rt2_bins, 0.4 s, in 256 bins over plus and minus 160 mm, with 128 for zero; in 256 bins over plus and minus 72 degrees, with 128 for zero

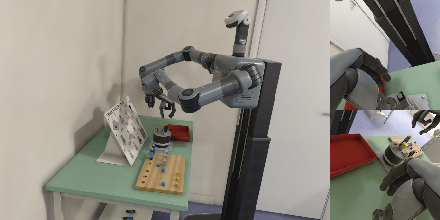R 428 -479 170, -1 0 -100, -18 98 0, 36, tips 17 20 123, 26 73 125, 6 73 124, -13 40 66. L 382 -99 216, -1 1 -100, 99 13 -1, 31, tips 17 -23 124, 26 -71 125, 6 -70 125, -13 -41 67. Base. Camera 692 1313 679, -20 -94 -29, -98 18 8

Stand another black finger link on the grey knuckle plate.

0 128 128 128 128 128 128 160 128 128 128 128 128 128 128 128 128 128 128 128 151 156 103 128 128 114 173 128 128 128 128 128 128 128 128 128 128 128 128 128 128 128
